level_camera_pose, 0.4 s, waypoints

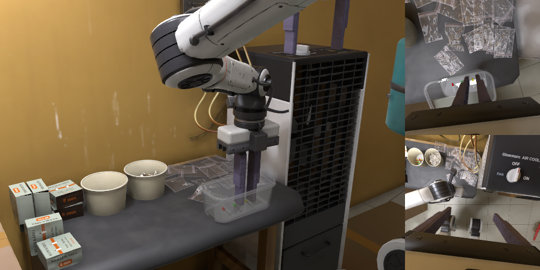R 228 98 866, 0 100 0, 82 0 57, 128. L 98 424 838, -1 100 0, 87 1 50, 20. Camera 441, 0 32 95, 100 -1 0
R557524466500600500582500557128 L524606459499600500587501550020

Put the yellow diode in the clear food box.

L524589459
